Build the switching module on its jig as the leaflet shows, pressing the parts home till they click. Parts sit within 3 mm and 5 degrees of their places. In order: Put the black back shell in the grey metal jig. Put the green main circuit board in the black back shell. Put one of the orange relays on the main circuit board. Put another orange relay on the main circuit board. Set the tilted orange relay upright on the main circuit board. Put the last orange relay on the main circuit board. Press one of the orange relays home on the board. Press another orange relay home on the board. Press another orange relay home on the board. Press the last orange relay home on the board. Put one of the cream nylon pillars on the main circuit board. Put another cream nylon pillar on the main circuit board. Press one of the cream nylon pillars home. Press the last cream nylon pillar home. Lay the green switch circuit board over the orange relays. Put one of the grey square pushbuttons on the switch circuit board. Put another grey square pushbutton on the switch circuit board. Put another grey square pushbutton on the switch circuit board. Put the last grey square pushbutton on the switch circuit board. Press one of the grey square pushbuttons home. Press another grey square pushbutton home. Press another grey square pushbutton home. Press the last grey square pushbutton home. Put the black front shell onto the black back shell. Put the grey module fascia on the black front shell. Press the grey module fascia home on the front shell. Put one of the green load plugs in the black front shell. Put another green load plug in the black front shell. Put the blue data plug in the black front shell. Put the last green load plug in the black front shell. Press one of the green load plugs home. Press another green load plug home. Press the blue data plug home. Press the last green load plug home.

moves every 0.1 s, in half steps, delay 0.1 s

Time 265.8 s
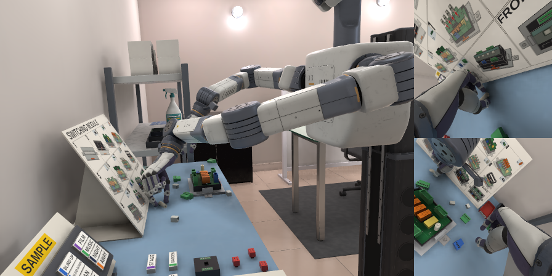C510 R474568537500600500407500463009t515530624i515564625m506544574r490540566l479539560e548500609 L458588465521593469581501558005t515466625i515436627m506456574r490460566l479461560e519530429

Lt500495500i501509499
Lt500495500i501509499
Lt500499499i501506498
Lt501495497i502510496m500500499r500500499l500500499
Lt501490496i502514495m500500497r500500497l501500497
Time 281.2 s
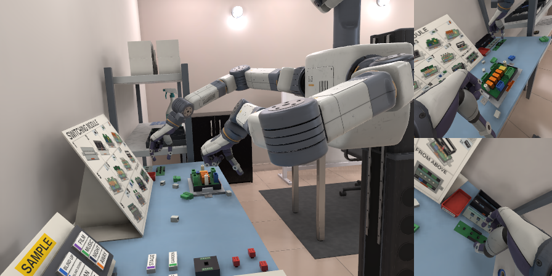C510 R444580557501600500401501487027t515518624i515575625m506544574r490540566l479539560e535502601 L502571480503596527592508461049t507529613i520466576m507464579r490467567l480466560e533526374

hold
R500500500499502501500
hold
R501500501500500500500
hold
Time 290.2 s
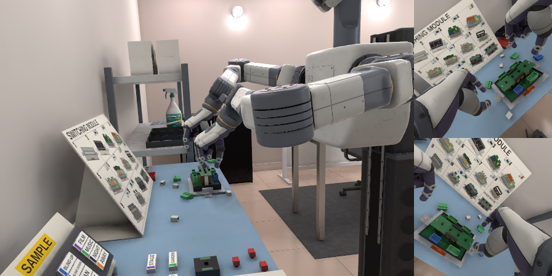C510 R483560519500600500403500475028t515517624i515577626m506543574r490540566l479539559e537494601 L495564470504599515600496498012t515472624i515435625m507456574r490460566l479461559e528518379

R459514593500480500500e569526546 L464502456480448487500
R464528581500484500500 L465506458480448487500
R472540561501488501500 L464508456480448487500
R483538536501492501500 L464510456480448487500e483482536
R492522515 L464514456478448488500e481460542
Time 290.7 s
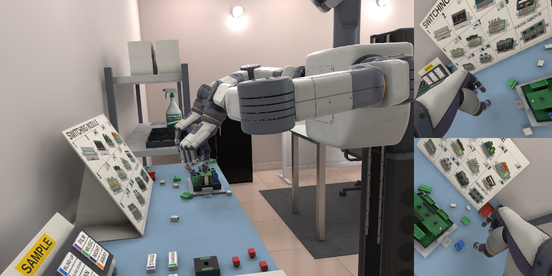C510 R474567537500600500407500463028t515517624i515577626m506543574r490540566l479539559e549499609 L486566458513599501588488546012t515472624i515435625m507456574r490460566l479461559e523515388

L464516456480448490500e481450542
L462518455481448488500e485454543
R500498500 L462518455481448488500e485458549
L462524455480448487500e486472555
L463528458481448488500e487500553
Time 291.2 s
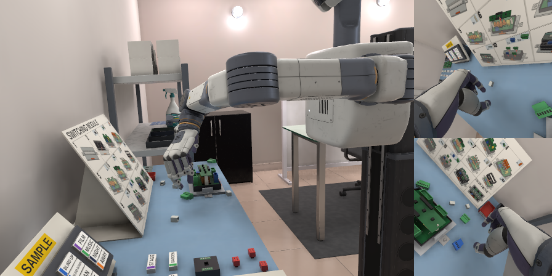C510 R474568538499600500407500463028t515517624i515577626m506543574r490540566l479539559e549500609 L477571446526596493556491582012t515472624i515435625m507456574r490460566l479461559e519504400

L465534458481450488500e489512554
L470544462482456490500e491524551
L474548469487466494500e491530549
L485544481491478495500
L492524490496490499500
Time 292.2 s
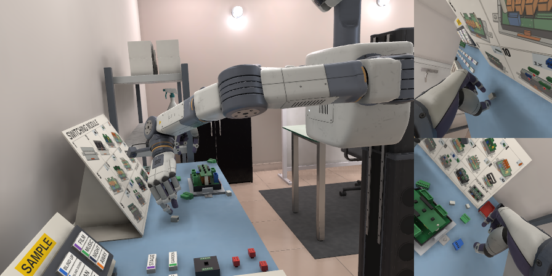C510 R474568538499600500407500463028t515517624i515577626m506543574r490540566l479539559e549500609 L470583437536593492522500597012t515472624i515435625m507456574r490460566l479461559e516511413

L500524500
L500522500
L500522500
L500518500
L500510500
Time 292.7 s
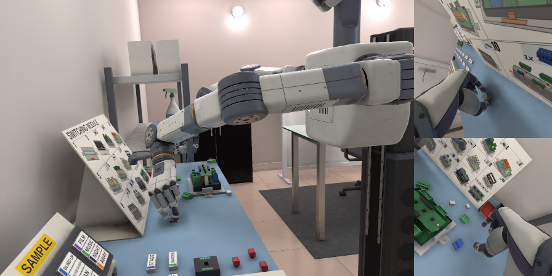C510 R474568538499600500407500463028t515517624i515577626m506543574r490540566l479539559e549500609 L470588437536593492522500597012t515472624i515435625m507456574r490460566l479461559e517515414

hold
hold
Lt500494500i500504500
hold
Li500505500
Lt501495500i501505500
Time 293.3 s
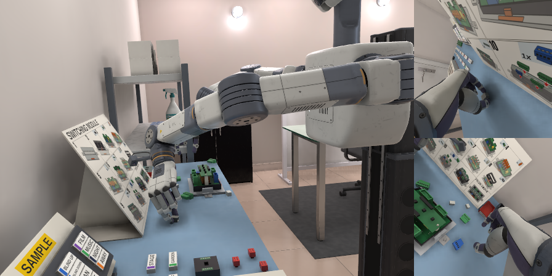C510 R474568538499600500407500463028t515517624i515577626m506543574r490540566l479539559e549500609 L470588437536593492522500597006t515468624i515437626m507456574r490460566l479461559e517515414

Lt501496500i501506500
Lt500496500i501506500
Lt500499499i500503499
Lt501493498i502509497m500500499r500500499l500500499
Lt502486495i503515494m500500497r500500497l500500497
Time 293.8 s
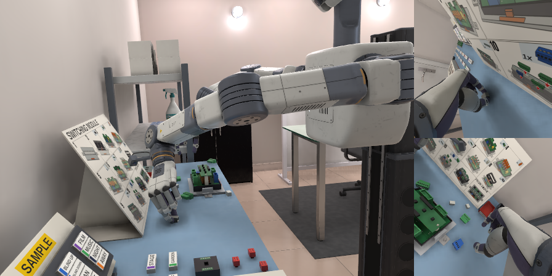C510 R474568538499600500407500463028t515517624i515577626m506543574r490540566l479539559e549500609 L470588437536593491522500597002t515465624i515440626m507456574r490460566l479461559e517515414

Lt502483494i503518493l501500497
L502490504501500501500m500500497r500500497
L505468507504502504500t502483494m500500497r500500497l501499498
L509446514512508511500t501486495i502514495m500500497l501500498
L517440526524518519500t501491497i502509497m500500497r500500497l500500498
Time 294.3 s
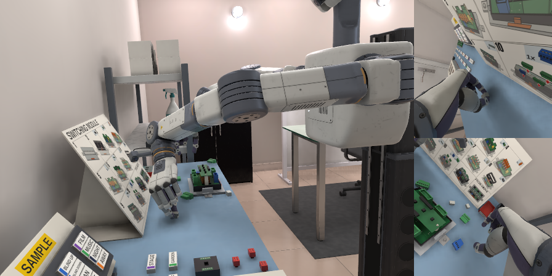C510 R474568538500600500407500463028t515517624i515577626m506543574r490540566l479539559e549500609 L471583439532594494525498597000t515464624i516441625m507456569r490460561l479460555e517511410

L523446540531524525500t501492497m500500497r500500497l500500498e515448427
L528452547535526529500t501490497i502510497m500500497l500500498
L529458551538528532500t501488496i501512496m500500497r500499497l500499498
L528464550538528532500t502486495i502514495m500500497l500499498
L529468548538528532500t502485495i502516495
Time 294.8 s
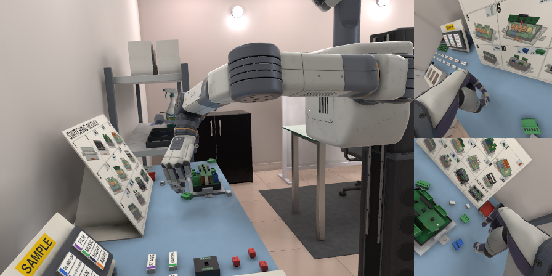C510 R474568538499600500407500463028t515517624i515577626m506543574r490540566l479539559e549500609 L477571451507598519550480584001t515464624i516441625m507456565r490459557l479460552e522501391

L529472548538528532500t502483494i503517494m500499498r499499499l500499499
L528478550538530532500
L527482551538530532500r499498499e526514448
L526484548538528532500t502485495i503515494
L526486548538528532500t502483494i503517493
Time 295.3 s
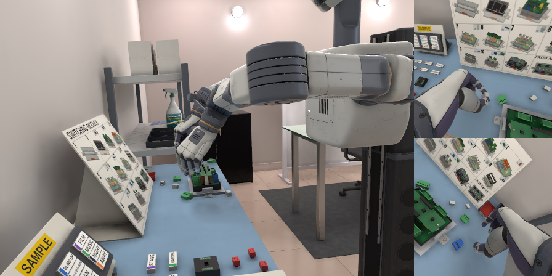C510 R474568538499600500407500463028t515517624i515577626m506543574r490540566l479539559e549500609 L483564466488585551576475560001t515464624i516441626m507455563r490458556l478459551e529504377

L526490548538528532500
L524494548538528532500
L522498550540530533500
L522502550540530533500e529578477
L522508547538528532500
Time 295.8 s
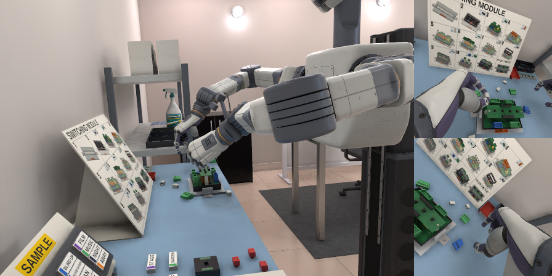C510 R474568538499600500407500463028t515517624i515577626m506543574r490540566l479539559e549500609 L489562480484558580594486530001t515464624i517442626m507455563r490457556l478459551e535521369

L521516546534526531500e539610492
L516532536527520524500e548624500
L510546522518512516500e551612506
L503542511512506508500e540578507
L502524504t503485495i501514495e523540505
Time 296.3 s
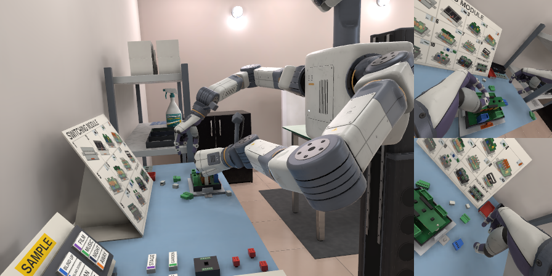C510 R474568538499600500407500463028t515517624i515577626m506543574r490540566l479539559e549500609 L493569489489538592599500512001t515464624i517442626m507455563r490457556l478459551e546546369

Lt502491497i500509497
Lt502492498i500507498
hold
L497502500500496503500m500500501
L499504501502490504500
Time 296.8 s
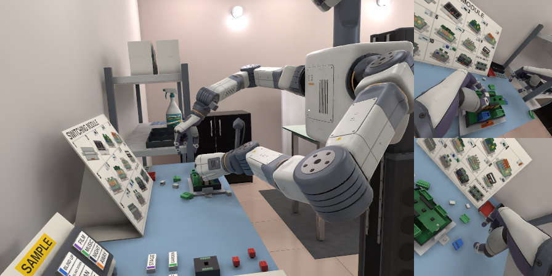C510 R474568538499600500407500463028t515517624i515577626m506543574r490540566l479539559e549500609 L493569489488537592599501513002t516464624i516441626m507455563r490457556l478459551e547548370

L501506501502490504500
L501506501500494503500
L500506500
L499506499
L500506500
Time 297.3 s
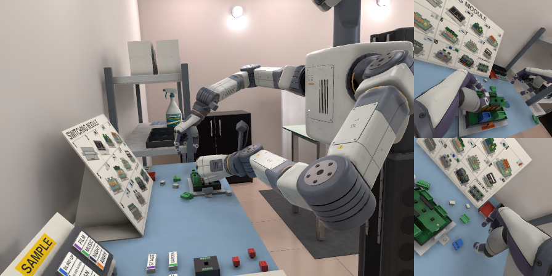C510 R474568538499600500407500463028t515517624i515577626m506543574r490540566l479539559e549500609 L493571489482536592598503518001t516464624i516441626m507455564r490457556l478459551e549552371

L500506500
L500506500
L500506500
L500506500
hold
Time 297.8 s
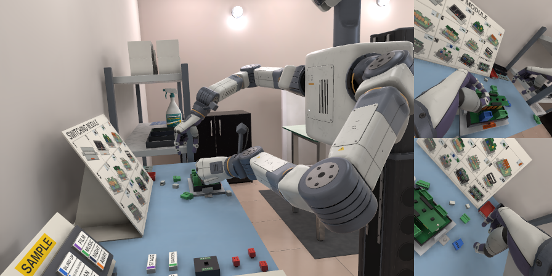C510 R474568538499600500407500463028t515517624i515577626m506543574r490540566l479539559e549500609 L493573489482536592598503518002t516464624i516441626m507455564r490457556l478459551e550553371

hold
hold
Rt500511500i500489500 Lt500496499i501504499
Rt501505499i501495499m500500499 Lt501500500i500501500
Rt500504500i500496500m500501500 Lt500502500i500498500
Rt500504500i500495500 Lt500504500i499496500
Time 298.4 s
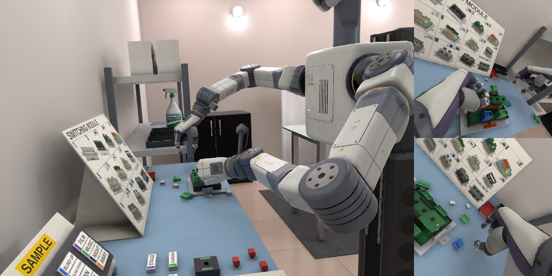C510 R474568538499600500407500463018t515524624i515570625m506543574r490540566l479539559e549500609 L492573489482536592598503518003t516465625i516440626m507455564r490457556l478459551e550554371

Rt500502500i500497500m500500501 Lt499506499i499494499m500500502r500501502l500501502
Rt500504500i500495500 Lt499505500m500503504r501503503l501503503
Rt500503499i500496499 Li500498500m500501504r500502506l501502505
Rt500509498i501490498m500500497r500501498l500500498 Lm500503505r500501504l500501503
Rt500502500i500497500m500500499r500501500l500499500 Li500501500m500502504r500500503l500500502
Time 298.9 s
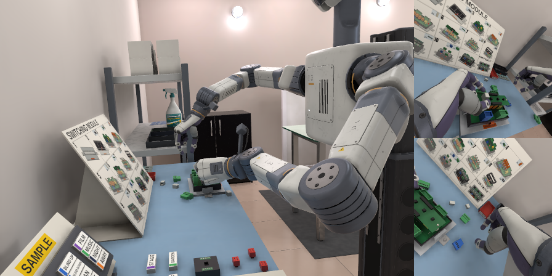C510 R474568538499600500407500463012t515528624i515565625m506543575r490540566l479539559e549500609 L492573489482536592598503518011t515471624i515434626m507457567r490460560l479461555e550554371

Rt501506499i501494499m500500498r500500498l500500499 Lm499501504r500500502l500500502
Rt500497501i499505501m500500502r500500501l500500501 Lr500500502
Lr500500502
L500498500m500499502r500500502l501500502
L500494500r500500502
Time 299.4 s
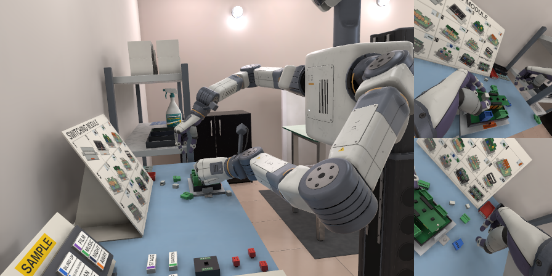C510 R474568538499600500407500463008t515530624i515563625m506543574r490540565l478539559e549500609 L492573489482536592598503518010t515472625i515435625m506458572r490460563l478461557e550554371

L500488500r500500502
L500484500m500499501l500500501
R494492492494504500500 L500486500m500499501
R481480480486512504500 L500492500m500499501
R467482468476520505500
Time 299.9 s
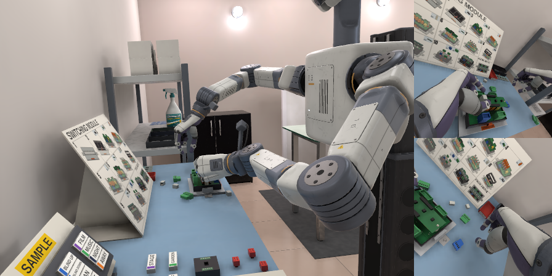C510 R473566536499600498407498465010t515529624i515565625m506544575r490541566l478539559e548499609 L493570489482536592598503518011t515472625i515435625m506457574r490460566l479461559e549552371

R460498458466526504500
R455516457460530502500
R457526458457532499500
R460530464456534498500
R464532465457534496500
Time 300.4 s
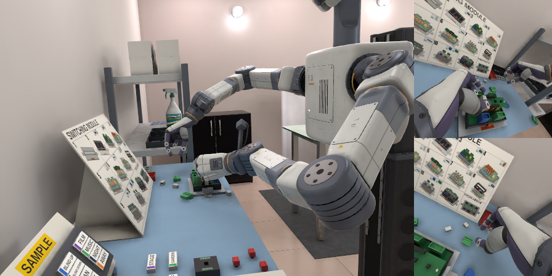C510 R463568524494594467401490491010t515529624i515565625m506544575r490541566l478539559e540504605 L492569489482536592598503518011t515472625i515435625m506457574r490460566l479461560e549552371

R467536468460534496500
R470540470464534495500
R475544474469530496500
R481550480474526496500
R488540486483518495500
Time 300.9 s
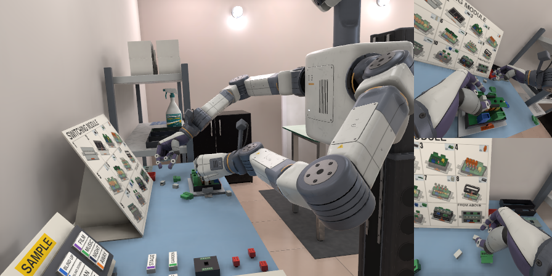C510 R455578515485580442402497522010t515529624i515565625m506544575r490541566l478539559e534516600 L492569489482536592598503518011t515472625i515435625m506457574r490460566l479461560e549552371

R494520495
R499504499
hold
hold
R501510501499500501500
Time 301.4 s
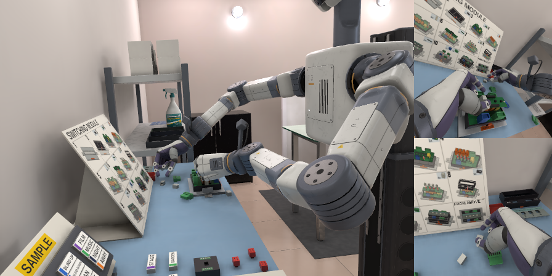C510 R454582514483577438404500527010t515529624i515565625m506544575r490541566l478539559e534519599 L493569489482536592598503518011t515472625i515435625m506457574r490460566l479461560e549552371

R503520500500498503500
R503526500
R499522499e496506496
R500522500e496506496
R500516500
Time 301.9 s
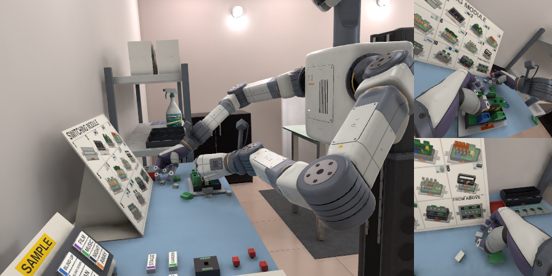C510 R454587514482577438404499526010t515529624i515565625m506544575r490541566l478539559e533521598 L493569489482536592598503518011t515472625i515435625m506457574r490460566l479461560e549552371

R500512500
hold
hold
hold
Rt499504500i500496500
hold
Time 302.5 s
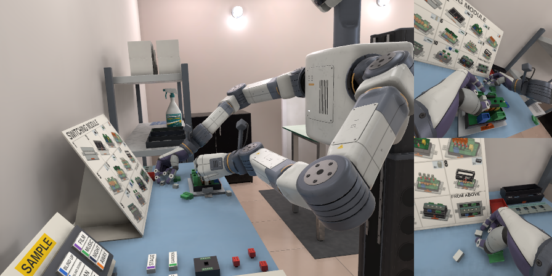C510 R454589514482577438404499526010t516529624i515565625m506544575r490541566l478539559e533522598 L493569489482536592598503518011t515472625i515435625m506457574r490460566l479461560e549552371

Rt499504500i500496500
Rt499504500i500495500
hold
Rt500504500i501495500
Rt500502499i501497499
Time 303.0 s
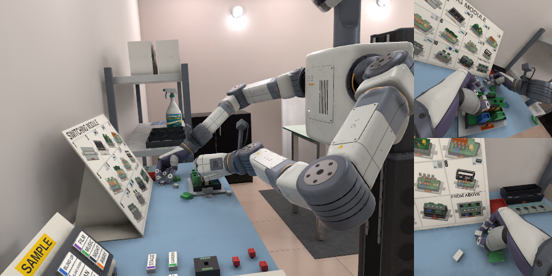C510 R454589514482577438404499526003t516533625i516559626m506544575r490541566l478539559e533522598 L493569489482536592598503518011t515472625i515435625m506457574r490460566l479461560e549552371

R500502500t500509497i501491497m500500498r500500498l500500499
Rt501512496i502488495m500500497r500500497l501500497
Rt500507498i501494498
R503490500500496503500t500507498i501493498m500500497r500500497
R506470500502490507500m500500497r500500497l501500498
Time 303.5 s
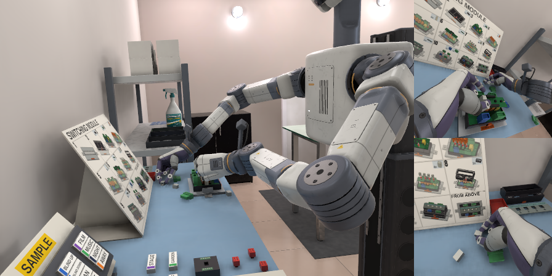C510 R454589514483577438403499526002t516534624i516558625m507544572r490540563l479539557e533522598 L492569489482536592598503518011t515472625i515435625m506457574r490460566l479461560e549552371

R508456500505478515500m500500497l500500498
R513460501508466524500m500500497r500500497l500500498
R517468499511456529500m500500497l500500498
R518474501513454533500t500508498m500500497r500501497l500501498
R520476499513452536500m500500497
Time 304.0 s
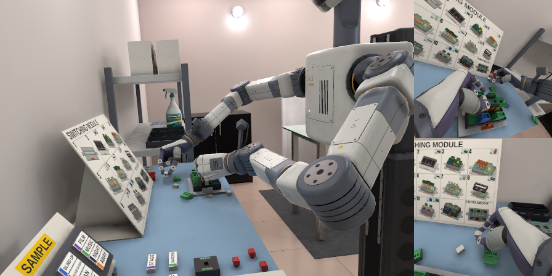C510 R457580514485578439402480499002t516534624i516558625m507544567r490540559l479539554e537518602 L493569489482536592598503518011t515472625i515435625m506457574r490460566l479461560e549552371

R523478499513452536500m500500497l500501499
R521480500514452535500t501507498m500501498r499501499l500501499
R521482500515454538500
R520482499515454538500
R523484499515454538500
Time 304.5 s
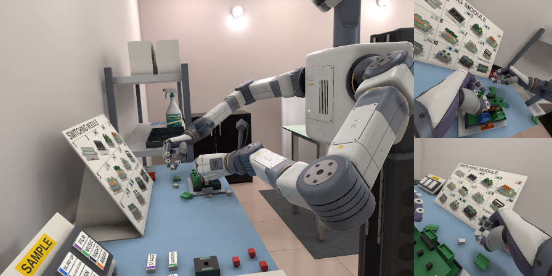C510 R463574514483580443427451452002t515534624i516558625m507545564r490542557l478541552e543519606 L492569489482536592598503518011t515472625i515435625m506457574r490460566l479461560e549552371

R521482498513454539500
R521486500513456539500
R521486500513454539500
R520486499512456538500
R521488498510454539500
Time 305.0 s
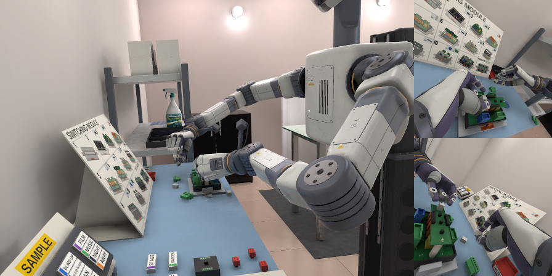C510 R469570514478580444473440425002t516534624i516558625m507545564r490542557l478541552e544520606 L493569489482536592598503518011t515472625i515435625m506457574r490460566l479461560e549552371

R523488499510454539500
R523488499510454539500
R523488499510454539500
R521490500509454538500
R521490500509454538500
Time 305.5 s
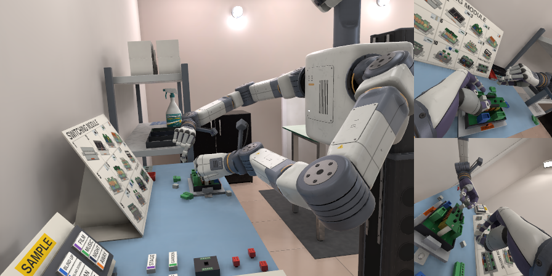C510 R475567514473576440528447420002t516534624i516558625m507545564r490542557l478541552e542520605 L493569489482536592598503518011t515472625i515435625m506457574r490460566l479461560e549552371

R521492500506452538500
R521490500505450537500
R520492499506450535500t501508498m500500499r500501499
R520492499504450534500t501510497i501490497
R521494500503450532500t501508498i501492498l500501499
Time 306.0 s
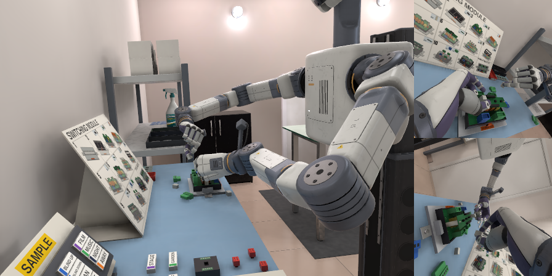C510 R480565514477570432574468441002t516534624i516558626m507545564r490542557l478541552e537520601 L492569489482536592598503518011t515472625i515435625m506457574r490460566l479461560e549552371

R521494500502448531500t501507498i501493497
R521496500501446528500t501509498i501491497
R520498499501444528500t501511497i502490496
R520500499500446524500t501513496i502488496
R520504499500446521500t501514495i502486495
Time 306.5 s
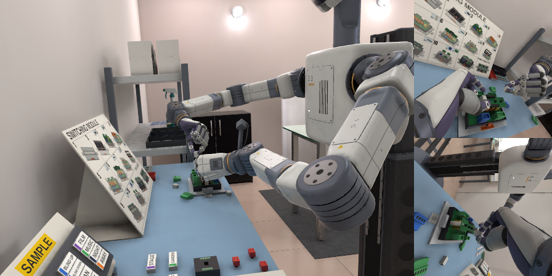C510 R486564514494565425598491485002t516535624i516558625m507545563r490543556l478542551e530520595 L492569489482536592598503518011t515472625i515435625m506457574r490460566l479461560e549552371

R517514499498452517500t502515494i503485494
R511530499498464511500t501510497i502489496m500500499
R508532500499478504500t501506498i501493497
R503518500i500493498
Rm500500501
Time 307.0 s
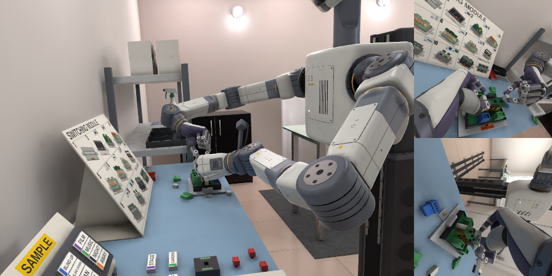C510 R490569514510564424599500513002t516534624i516558625m507545563r490543556l478542551e525522590 L492570489482536592598503518011t515472625i515435625m506457574r490460566l479461560e549552371

R500500500501500501500
hold
hold
R499502501497496494500
R497504500495494490500
